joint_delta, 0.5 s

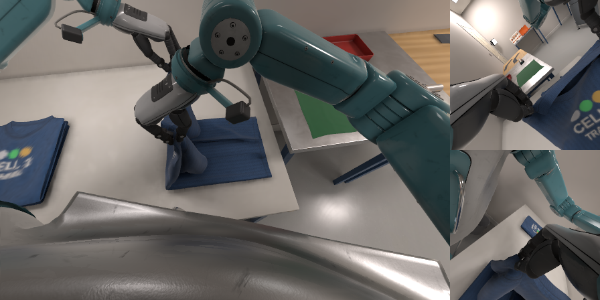R joints 79 0 -70 105 84 -73 -10, 283 150 286, -3 6 -100, -33 94 7, 0, tips 15 31 124, 21 46 124, 4 46 125. L joints 69 58 -50 101 104 -70 -35, 485 221 287, 5 -14 -99, -33 93 -14, 0, tips 17 -42 124, 21 -55 125, 5 -52 124. Torso joints 331. Base. Camera 122 11 586, 45 8 -89, 18 -98 0

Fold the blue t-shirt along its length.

R505479497482498501495500t505537483i497477487m501488493 L508525492504516501490500t503468482i499524488m500509495 T499 B501492493
